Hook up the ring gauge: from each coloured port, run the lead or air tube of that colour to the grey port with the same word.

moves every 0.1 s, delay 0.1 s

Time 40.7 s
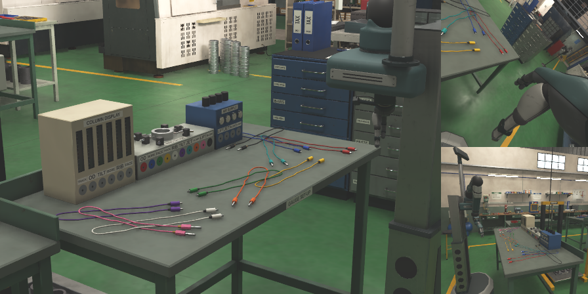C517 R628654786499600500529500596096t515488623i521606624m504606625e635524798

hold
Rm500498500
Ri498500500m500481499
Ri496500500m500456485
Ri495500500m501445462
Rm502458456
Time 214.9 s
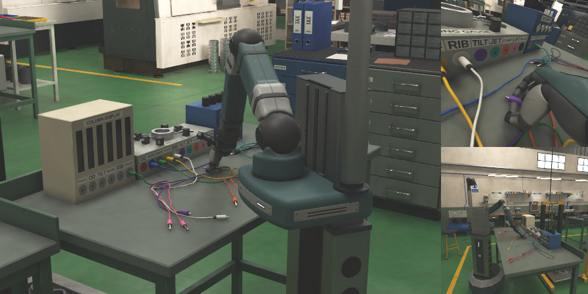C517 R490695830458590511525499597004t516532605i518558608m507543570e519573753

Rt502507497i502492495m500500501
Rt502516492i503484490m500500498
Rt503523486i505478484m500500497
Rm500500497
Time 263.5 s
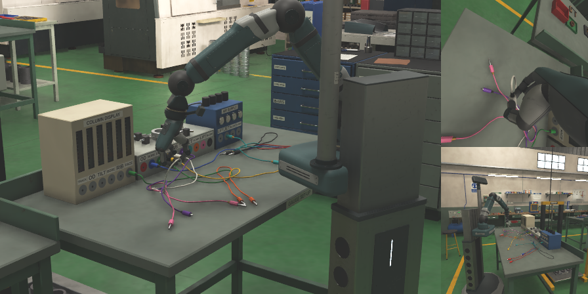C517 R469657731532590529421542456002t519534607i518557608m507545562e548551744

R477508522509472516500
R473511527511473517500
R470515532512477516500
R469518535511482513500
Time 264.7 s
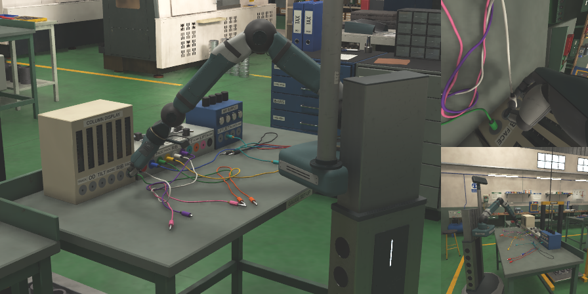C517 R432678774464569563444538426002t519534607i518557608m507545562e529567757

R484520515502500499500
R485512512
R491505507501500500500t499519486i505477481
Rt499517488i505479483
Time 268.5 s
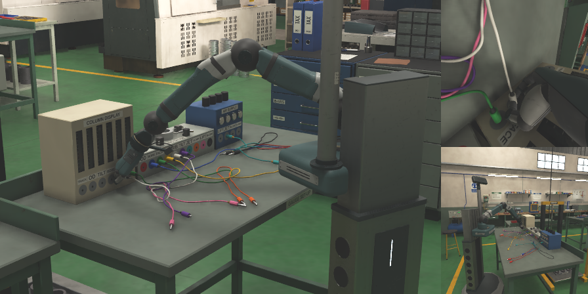C517 R420685784466568565445542428003t517534606i519558608m507545562e520582762

R501499499t500494501i500505500
Rt500492500i499509499m500499505
R500500498500500500500t500497500m500498507
Ri499504500m500499508
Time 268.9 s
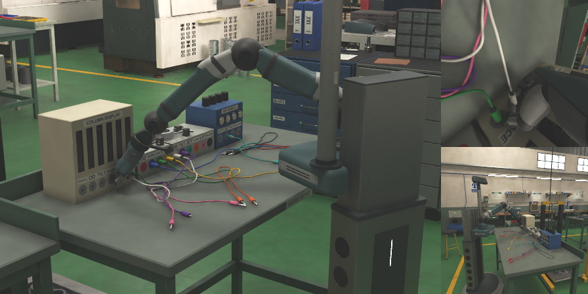C517 R420685784466568565445542428013t517527606i518565608m507544565e520581762

Rm499500506
Rm499500505
hold
R501500500m500500502
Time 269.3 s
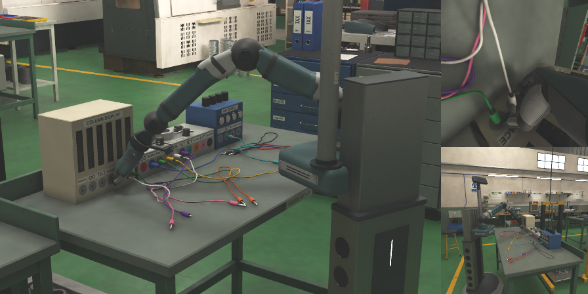C517 R420685784466568565445542428013t517527606i518567608m506544573e520582762

R502500501
hold
hold
hold
R505492492499500500500t500499500
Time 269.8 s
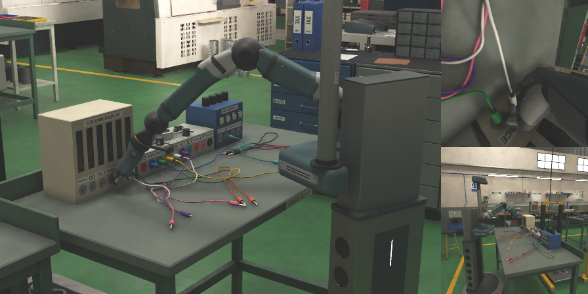C517 R420685784466568565445542428013t517527606i518567608m506544574e520581762

R511484484
R519476479498499500500
R524473475497501500500
R525475467492506501500
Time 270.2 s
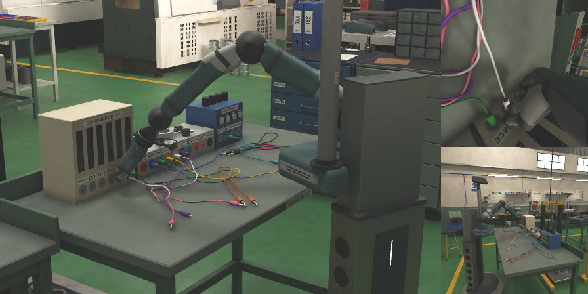C517 R425679778466569564445540427014t517527606i518567608m506544574e524574759

R524482460487511501500
R519492454482516501500
R516499451478521502500
R516503451476523501500
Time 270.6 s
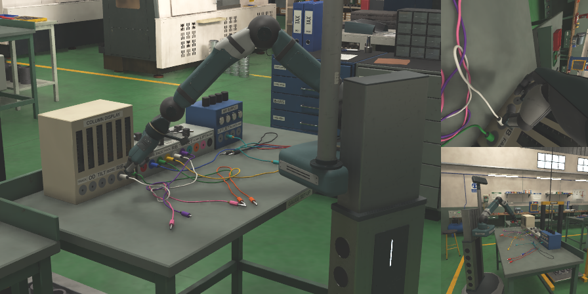C517 R435672761473579555434526430014t517526606i518567608m506544574e532564753

R518503451476523500500
R521503451475523500500
R522503453475523499500
R525504454475523498500
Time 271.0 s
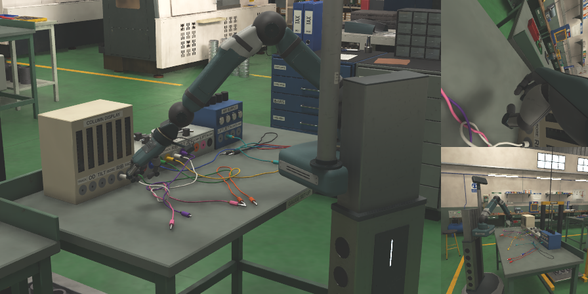C517 R443674740487594530413503451014t517526606i518567608m506544574e536560746

R526504456474523498500
R528505458474523497500
R530506460474523496500
R529511464476521496500
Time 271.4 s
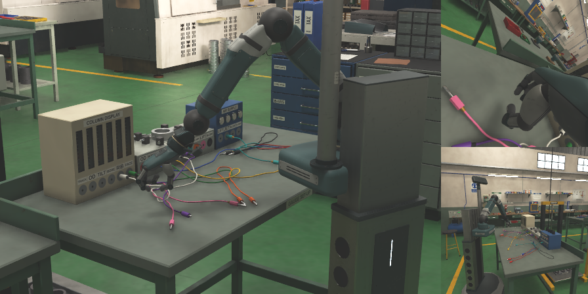C517 R454676720494600496401494485014t517526606i518567608m506544574e540557741

R527518469479518496500
R518525479486512497500
R509527489493506498500
R503518496
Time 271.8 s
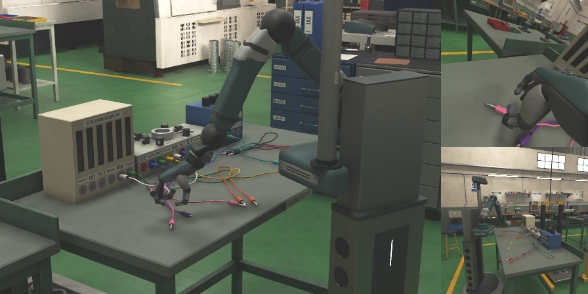C517 R465683707495595468401499512014t517526606i518567608m506544574e540559736

R501506499
R500500500500500500500
hold
R500500500
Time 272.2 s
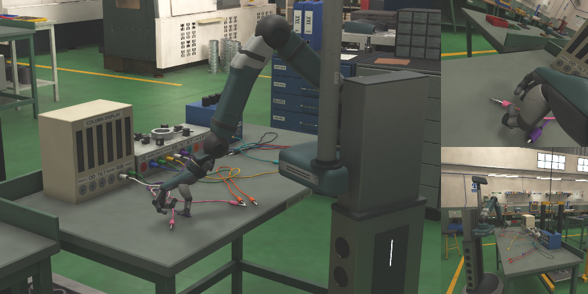C517 R466688706495594466401500514014t517526606i518567608m506544574e537562734

hold
R500504500
R499513501
R499519501
R500519500
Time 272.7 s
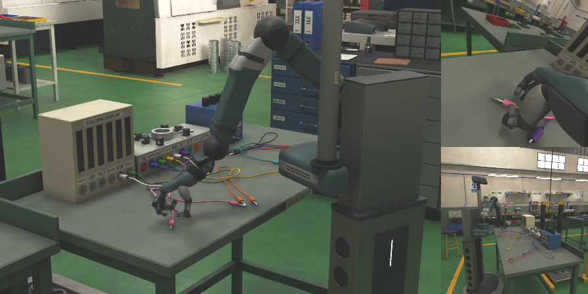C517 R466690706495594466401500514014t517526606i518567608m506544574e535563734

R501514500
hold
hold
hold
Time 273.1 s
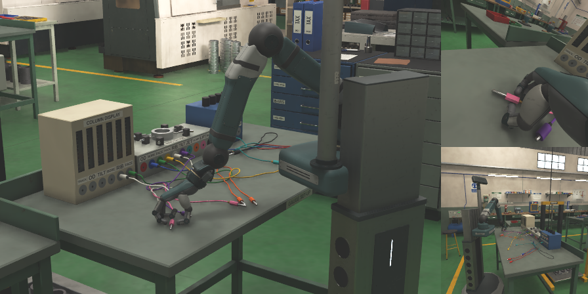C517 R466695706495594466401500514014t518527606i518567608m506544574e532567733

Rt500505501i500495500
hold
Ri500495500
Ri501495500
Ri500495500
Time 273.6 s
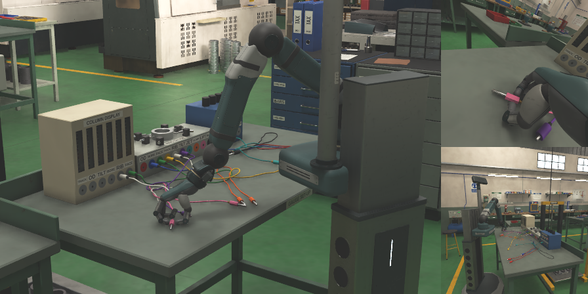C517 R466695706495594466401500514007t518531606i518562608m506544574e532567733

Rt499498500i500495500
Rt499497500i500495500
Ri500495500
Ri500495500
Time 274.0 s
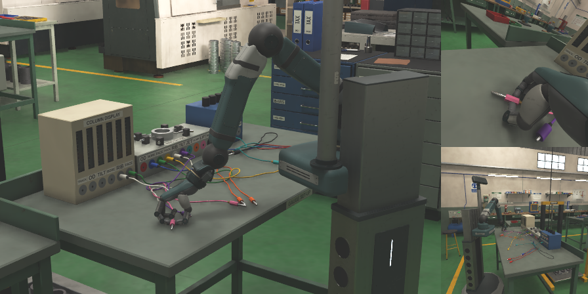C517 R465695706495594466401500514005t518530606i519557608m506544574e532567733

Rt500504499i501497498
Rt501514494i502489492m500500497
Rt502523488i504483486
Rt502523487i504480485m500500497
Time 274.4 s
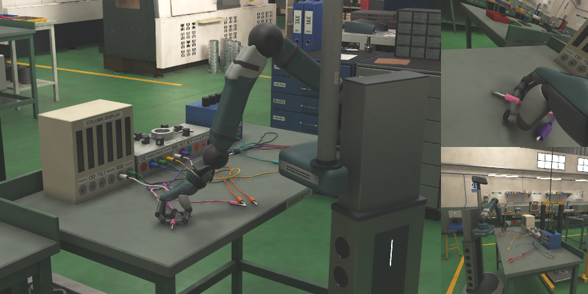C517 R466696706495594466401500514001t518533605i521554607m506544573e532567733

Rt502523486i503478484m500500497
Ri504478485m500500497
Rm500500497
Rm500500497
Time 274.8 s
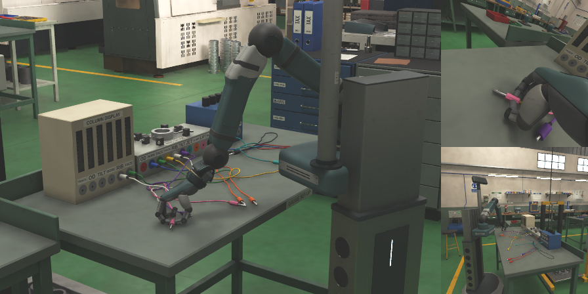C517 R466696706495594466401500514000t518535606i519555607m506544569e532567733

R499494500
R500480500m500500497
R500466501t503520487m500500497
R501457501t502516490i504481487
